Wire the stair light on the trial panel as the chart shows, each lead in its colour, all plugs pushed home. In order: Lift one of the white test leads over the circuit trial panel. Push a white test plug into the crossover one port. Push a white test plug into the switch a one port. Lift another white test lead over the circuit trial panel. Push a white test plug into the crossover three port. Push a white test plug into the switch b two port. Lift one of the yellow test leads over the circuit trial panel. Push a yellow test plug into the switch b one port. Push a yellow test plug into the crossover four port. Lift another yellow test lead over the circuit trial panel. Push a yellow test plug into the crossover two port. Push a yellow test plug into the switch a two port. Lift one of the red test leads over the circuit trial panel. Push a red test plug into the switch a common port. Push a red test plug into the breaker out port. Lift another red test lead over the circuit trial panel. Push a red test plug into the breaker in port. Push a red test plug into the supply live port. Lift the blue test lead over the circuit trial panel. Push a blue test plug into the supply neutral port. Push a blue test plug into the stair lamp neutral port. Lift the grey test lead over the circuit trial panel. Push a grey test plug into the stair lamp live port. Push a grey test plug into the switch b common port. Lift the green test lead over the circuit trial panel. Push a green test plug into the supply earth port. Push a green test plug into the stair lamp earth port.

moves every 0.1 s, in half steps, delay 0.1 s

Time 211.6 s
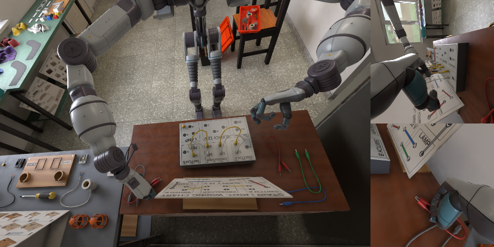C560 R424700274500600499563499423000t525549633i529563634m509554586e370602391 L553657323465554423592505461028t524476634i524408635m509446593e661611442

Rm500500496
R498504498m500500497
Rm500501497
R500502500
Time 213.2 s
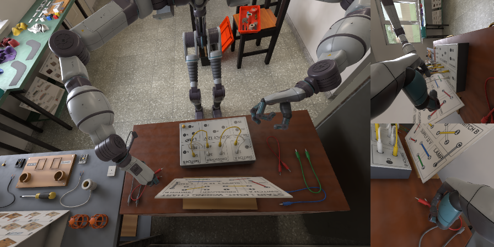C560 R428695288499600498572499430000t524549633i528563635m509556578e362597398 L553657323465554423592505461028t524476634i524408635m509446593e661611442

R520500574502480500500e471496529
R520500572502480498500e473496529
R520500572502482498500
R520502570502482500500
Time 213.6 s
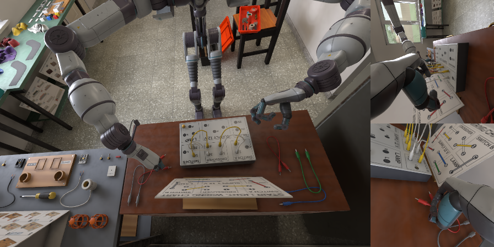C560 R432695304499600498581500441000t524549633i528563635m509556578e355596405 L553657323465554423592505461028t524476634i524408635m509446593e661611442

R517510560502484500500
R513516542502488498500
R506522522
R502524508
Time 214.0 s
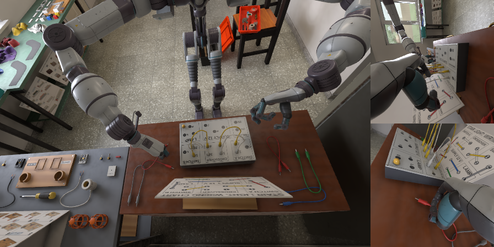C560 R435697316499600499586500450000t524549633i528563635m509556578e351597410 L553657323465554423592505461028t524476634i524408635m509446593e661611442

R502516500
Re504496494
hold
hold
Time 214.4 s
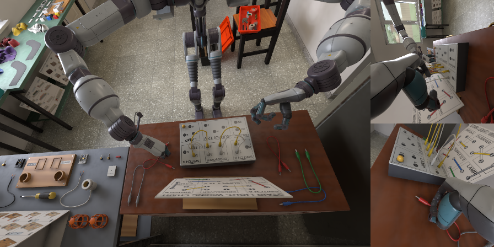C560 R436700317500600499587500450000t524549633i528563635m509556578e351598410 L553657323465554423592505461028t524476634i524408635m509446593e661611442

hold
R498498500
R500496502t502509494i502493494m500499503
Rt500497499i499506499m500499507
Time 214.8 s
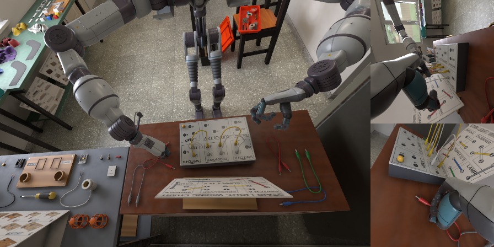C560 R436700317500600499587500450000t524549633i528563635m509556578e351598409 L553657323465554423592505461028t524476634i524408635m509446593e661611442

R500494502t500489501i498514500m500499512
R500482500t499487501i497516501m500500511
R498470496t500489501i498512501
R488466482500498500500t500496500i499505501
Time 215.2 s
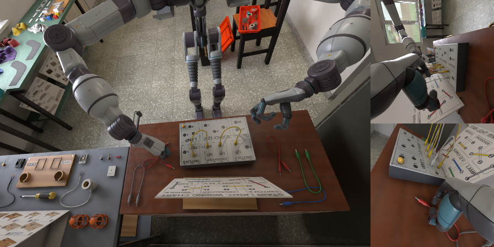C560 R436698317500600499587500450004t524540633i527576634m509554590e351597410 L553657323465554423592505461028t524476634i524408635m509446593e661611442

R477472463i500500501
R469486451t500501500i500499500
R467500449e516506480
R477514463e514508482
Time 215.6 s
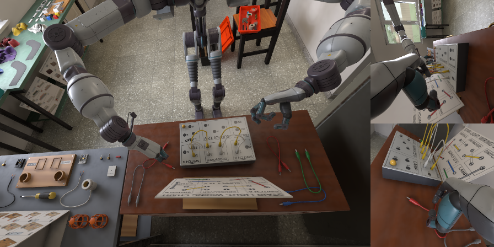C560 R432692311500600499587500451011t524536633i526580636m509555592e351597409 L553657324465554423592505461028t524476634i524408635m509446593e661611442

R488518482
R496518498
hold
R500500500
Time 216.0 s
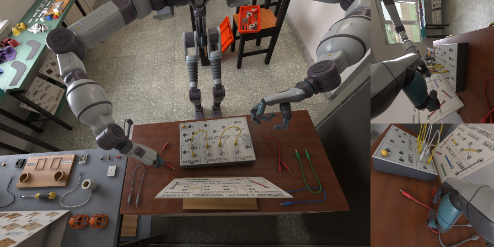C560 R428695306500600500587500451010t524537633i526580635m509555592e353599407 L553657323465554423592505461028t524476634i524408635m509446593e661611442

hold
hold
hold
R500502498500498500500
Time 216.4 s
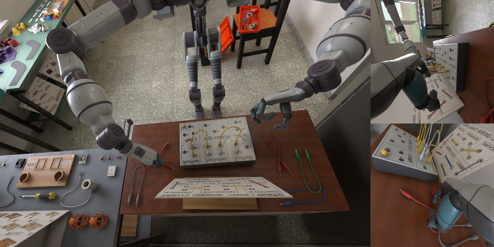C560 R428695306500600499587500451010t524537633i526580635m509555592e353599407 L553657323465554423592505461028t524476634i524408635m509446593e661611442

R498504496
R496506492
R496506490
R496508490
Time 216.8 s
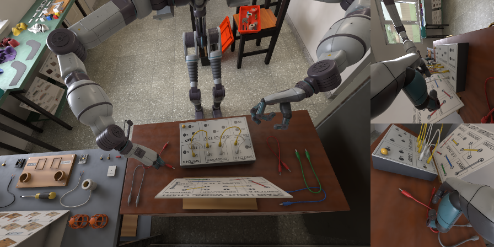C560 R428696305500600499588500452010t524537633i526580635m509555592e354600406 L553657323465554423592505461028t524476634i524408635m509446593e661611442

R496508492
R496508492
R498510494
R500512498
